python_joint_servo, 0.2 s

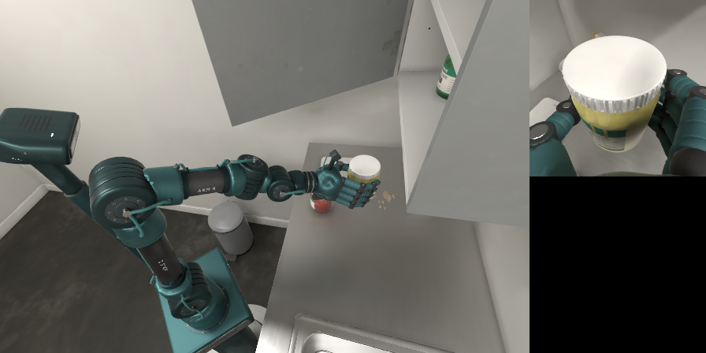R joints 0 1 124 18 -16 101, 606 -97 279, 90 -29 -31, -31 -95 0, 74, tips 0 -48 144, 35 41 146, 12 44 146, -12 44 146, -35 44 146. Camera 211 -442 875, 22 65 -73, 86 -48 -17
arm.servo_j([-0.004, 0.026, 2.167, 0.314, -0.275, 1.759])
arm.gripper.move(0.074)
arm.move_thumb(0.000, -0.048, 0.144)
arm.move_index(0.035, 0.041, 0.146)
arm.move_middle(0.012, 0.044, 0.146)
arm.move_ring(-0.012, 0.044, 0.146)
arm.move_little(-0.035, 0.044, 0.146)

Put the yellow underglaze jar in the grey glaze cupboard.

arm.servo_j([-0.062, -0.035, 2.062, 0.400, -0.102, 1.750])
arm.gripper.move(0.059)
arm.move_thumb(0.000, -0.015, 0.138)
arm.move_index(0.035, 0.026, 0.144)
arm.move_middle(0.012, 0.031, 0.145)
arm.move_ring(-0.012, 0.030, 0.145)
arm.move_little(-0.035, 0.027, 0.144)
